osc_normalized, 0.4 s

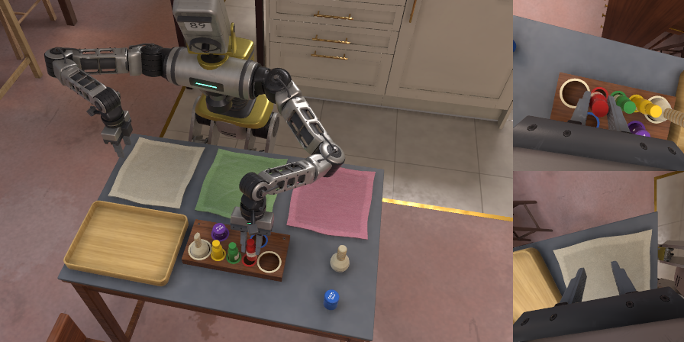R 331 -219 116, 0 0 -100, -99 -11 0, 46. L 547 299 95, 33 4 -94, 11 -99 0, 29. Base. Camera 1197 575 1300, -59 -23 -77, -32 95 -3

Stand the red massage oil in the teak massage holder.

[0.000, 0.000, 0.000, 0.000, 0.000, 0.000, 0.17, 0.020, -0.038, -0.044, 0.000, 0.001, -0.002, 0.53, 0.000, 0.000, 0.000]
